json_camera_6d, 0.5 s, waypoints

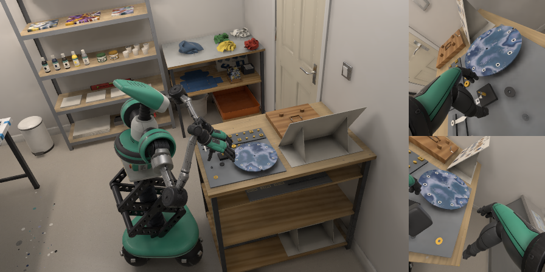R 82 110 1644, 12 80 59, 99 -9 -7, 96, tips 15 -12 123, 21 106 124, 4 106 125, -13 107 122, -28 104 102. L 99 73 1875, 11 80 59, -96 23 -12, 76, tips 15 -2 125, 23 -92 125, 6 -92 125, -10 -40 66, -22 -39 60. Base. Camera 1246, -12 -80 -59
{"right": {"position": [0.082, 0.110, 1.644], "rotation": [-0.001, -0.595, 0.803, 0.993, -0.095, -0.069], "gripper": 0.096, "thumb": [0.015, -0.012, 0.123], "index": [0.021, 0.106, 0.124], "middle": [0.004, 0.106, 0.125], "ring": [-0.013, 0.107, 0.122], "little": [-0.028, 0.104, 0.102]}, "left": {"position": [0.099, 0.073, 1.875], "rotation": [0.236, 0.555, -0.798, -0.965, 0.231, -0.125], "gripper": 0.076, "thumb": [0.015, -0.002, 0.125], "index": [0.023, -0.092, 0.125], "middle": [0.006, -0.092, 0.125], "ring": [-0.010, -0.040, 0.066], "little": [-0.022, -0.039, 0.060]}, "base": [0.000, 0.000, 0.000]}

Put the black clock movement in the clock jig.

{"right": {"position": [0.083, 0.110, 1.645], "rotation": [-0.001, -0.596, 0.803, 0.993, -0.094, -0.069], "gripper": 0.096, "thumb": [0.015, -0.012, 0.123], "index": [0.021, 0.106, 0.124], "middle": [0.004, 0.106, 0.125], "ring": [-0.013, 0.107, 0.122], "little": [-0.028, 0.104, 0.102]}, "left": {"position": [0.105, 0.116, 1.906], "rotation": [0.236, 0.554, -0.798, -0.965, 0.231, -0.125], "gripper": 0.076, "thumb": [0.015, -0.001, 0.125], "index": [0.023, -0.092, 0.125], "middle": [0.006, -0.093, 0.125], "ring": [-0.010, -0.040, 0.066], "little": [-0.021, -0.039, 0.060]}, "base": [0.000, 0.000, 0.000]}
